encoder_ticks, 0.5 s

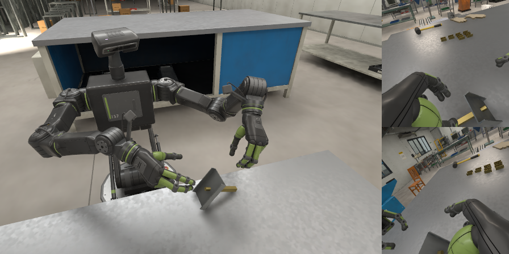R joints 90 9 -72 66 -106 36 -97, 635 158 151, 0 91 -42, 100 1 1, 96, tips 15 -11 123, 24 104 125, 6 105 125, -10 41 66, -22 39 60. L joints 83 38 -28 62 64 -92 20, 629 326 146, 4 -42 -91, -100 -5 -2, 39, tips 15 -19 124, 24 -74 125, 6 -74 125, -10 -40 66, -21 -39 59. Torso joints 158. Camera 1063 60 591, -80 23 -56, 28 96 -1
3071,2152,1226,2804,836,2455,949,96,15,-11,123,24,104,125,6,105,125,-10,41,66,-22,39,60,2993,2486,1730,2750,2777,1003,2280,39,15,-19,124,24,-74,125,6,-74,125,-10,-40,66,-21,-39,59,158

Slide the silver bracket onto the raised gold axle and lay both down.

done
